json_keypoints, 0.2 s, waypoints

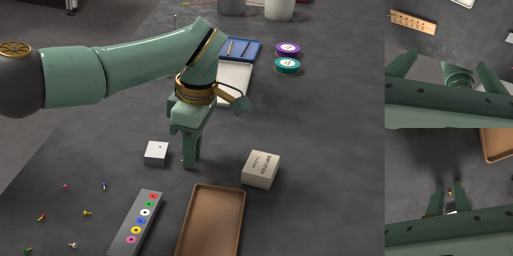R 628 -24 14, -2 -1 -100, -24 -97 2, 20. L 526 242 242, 0 0 -100, 0 -100 0, 110. Camera 679 -782 563, -6 84 -54, 100 9 3
{"right": {"points": [630.5, -22.4, 134.4, 632.4, -4.3, 14.2, 623.1, -42.8, 14.7]}, "left": {"points": [526.4, 241.5, 362.0, 526.3, 176.5, 242.0, 526.2, 306.5, 242.0]}}

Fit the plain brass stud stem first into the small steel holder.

{"right": {"points": [630.9, -22.1, 133.7, 631.9, -7.9, 13.6, 624.4, -38.7, 14.0]}}
